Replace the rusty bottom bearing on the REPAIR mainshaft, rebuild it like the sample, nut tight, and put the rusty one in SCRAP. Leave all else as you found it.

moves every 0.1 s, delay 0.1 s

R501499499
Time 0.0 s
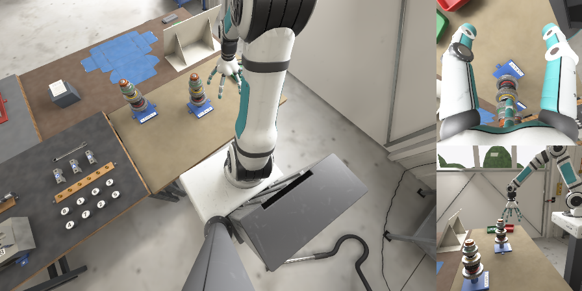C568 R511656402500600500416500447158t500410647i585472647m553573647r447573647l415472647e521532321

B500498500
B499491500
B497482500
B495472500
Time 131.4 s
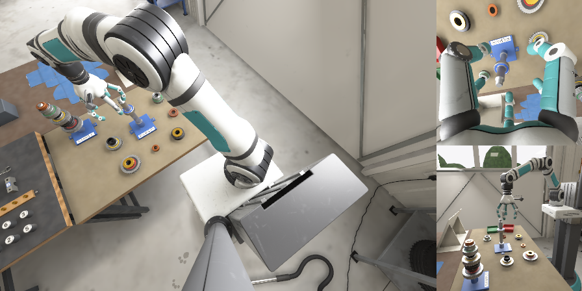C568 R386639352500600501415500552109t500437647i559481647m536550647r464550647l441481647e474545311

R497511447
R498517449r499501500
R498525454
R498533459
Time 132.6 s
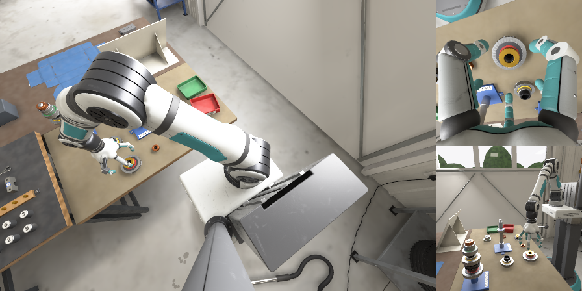C568 R383685311501600500415500552116t500434647i562480647m538553647r461553647l438480647e459555298

R501517500
R501510500
R501504500
hold
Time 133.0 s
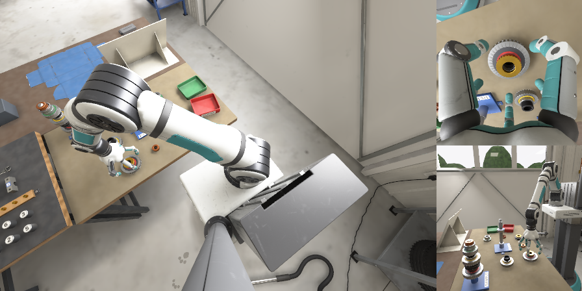C568 R383694311500600500415500552116t500434647i562480647m538553647r461553647l438480647e456560299

hold
hold
hold
R502503500
R502508500
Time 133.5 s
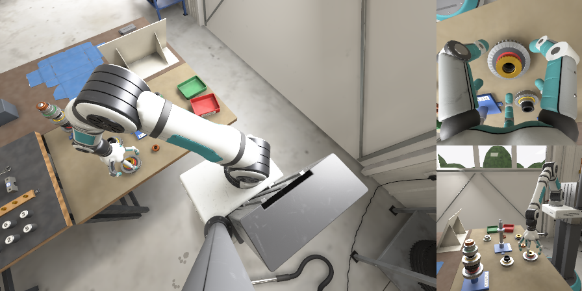C568 R383695311500600500415500552116t500434647i562480647m538553647r461553647l438480647e455561299

R502515500
R501520500
R501521500
R501517500
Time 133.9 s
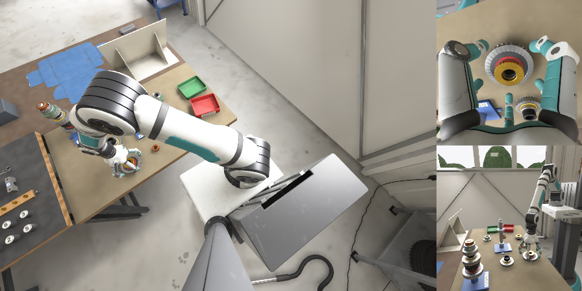C568 R383702311500600500415500552116t500434647i562480647m538553647r461553647l438480647e453564299

R502511499
R502507499
R501503500
hold
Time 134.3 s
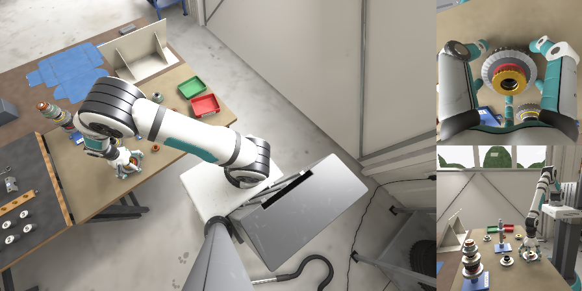C568 R383707311500600500415500552116t500434647i562480647m538553647r461553647l438480647e450568300

hold
Rt500502500i498501500m499499500r501499500l502501500
Rt500506500i495502500m497496500r503496500l505502500
Rt500509500i492503500m495493500r505493500l508503500
Rt500511500i490503500m494491500r506491500l510503500
Ri490503500m494491500r507491500l510503500
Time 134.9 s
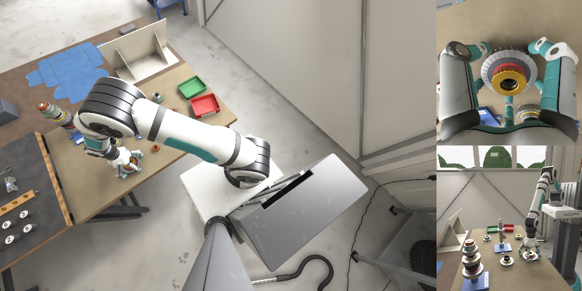C568 R383708311500600500415500552107t500439647i559481647m536550647r464550647l441481647e450568300

Rt500499500i495501500m497496500r503496500l505501500
Rt500507499i489503499m493491499r507491499l511503499
Rt500525494i466511490m479471490r521471490l534511490
Rt500541486i448517476m468456476r532456476l553517476
Rt500545483i444519470m465452470r535452470l557519470
Rl557518470
Rt500543483
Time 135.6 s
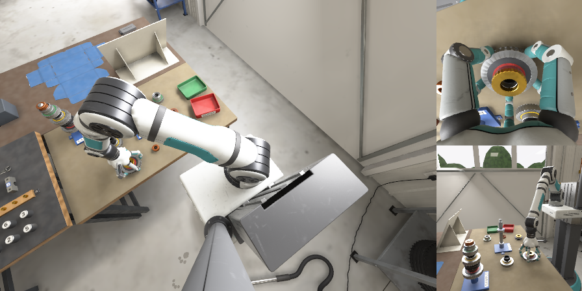C568 R383708311500600500415500552093t500445646i552484646m532544646r468545646l447484646e450568300

hold
Rl557517470
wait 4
R500497500
hold
hold
R500494500
R500488500
R501478500
R501467500
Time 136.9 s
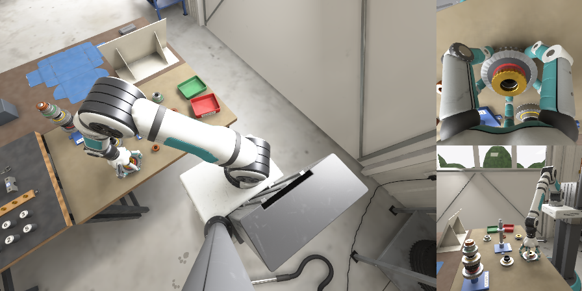C568 R383707311500600500415500552093t500445646i552484646m532544646r468545646l447484646e451568300

R501458499
R501447499
R501442500i445517471r533451470l557516470
R501442500
